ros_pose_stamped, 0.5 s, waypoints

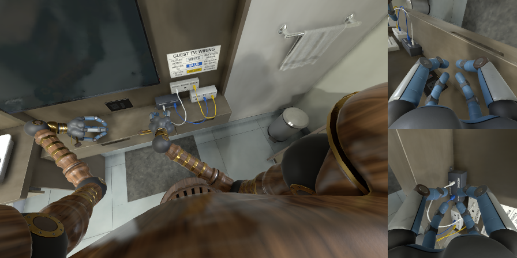R 590 54 119, 84 -4 -54, 34 -74 58, 38, tips 0 -29 179, 29 0 179, 0 29 179, -29 1 179. L 633 421 67, 18 -69 -70, -81 31 -50, 31, tips 0 26 179, 25 0 179, 0 -25 179, -26 0 179. Base. Camera 96 -13 870, 44 -12 -89, -26 -97 0
right_pose: {position: {x: 0.5904, y: 0.0544, z: 0.1186}, orientation: {x: 0.821, y: 0.310, z: 0.441, w: 0.188}}
right_gripper: {position: 0.0381}
right_thumb: {thumb_x: 0.0000, thumb_y: -0.0291, thumb_z: 0.1791}
right_index: {index_x: 0.0286, index_y: 0.0003, index_z: 0.1786}
right_middle: {middle_x: -0.0003, middle_y: 0.0286, middle_z: 0.1789}
right_ring: {ring_x: -0.0286, ring_y: 0.0006, ring_z: 0.1787}
left_pose: {position: {x: 0.6332, y: 0.4212, z: 0.0671}, orientation: {x: 0.458, y: -0.802, z: 0.371, w: 0.102}}
left_gripper: {position: 0.0314}
left_thumb: {thumb_x: 0.0000, thumb_y: 0.0256, thumb_z: 0.1789}
left_index: {index_x: 0.0252, index_y: 0.0000, index_z: 0.1786}
left_middle: {middle_x: -0.0002, middle_y: -0.0255, middle_z: 0.1791}
left_ring: {ring_x: -0.0255, ring_y: -0.0002, ring_z: 0.1786}
base: {forward: 0.0000, left: 0.0000, turn_left: 0.000}

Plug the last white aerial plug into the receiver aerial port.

finished: true
